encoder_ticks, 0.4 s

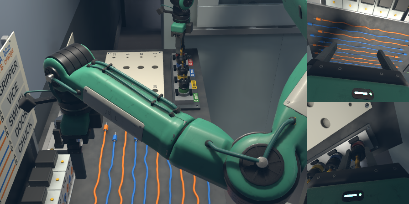R joints 13 77 -54 105 63 -55 51, 380 -501 939, 1 -1 -100, -33 -94 0, 36. L joints 49 41 -49 92 61 -101 37, 619 295 1117, 0 0 -100, 0 -100 0, 110. Torso joints 901. Base. Camera 456 890 1676, 2 -81 -59, -100 -1 -2
2196,2929,1434,3242,2759,1418,2623,36,2609,2519,1487,3097,2737,903,2471,110,901,0,0,2048

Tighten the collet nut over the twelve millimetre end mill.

2151,2921,1487,3242,2756,1407,3175,25,2609,2519,1487,3097,2737,903,2471,110,901,0,0,2048
